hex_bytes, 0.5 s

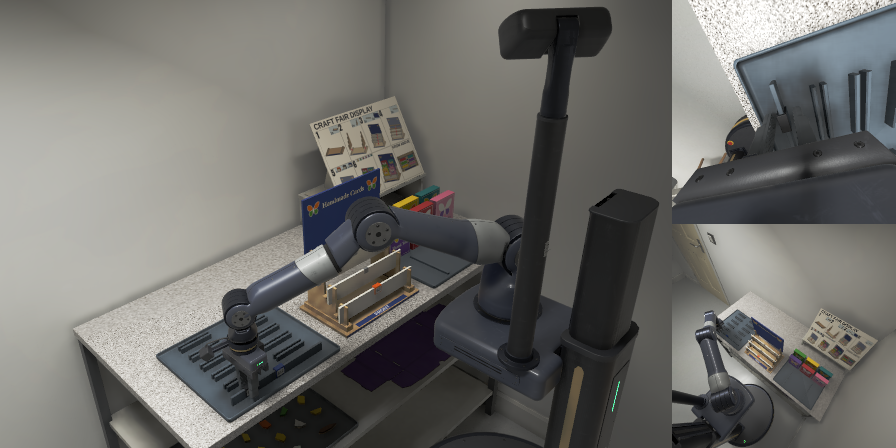R -226 994 1087, 0 100 0, -70 0 71, 28. Base. Camera 1821, -1 46 89, 100 2 0

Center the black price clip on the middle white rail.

7FF7FE7FE80380D800FFA800800800
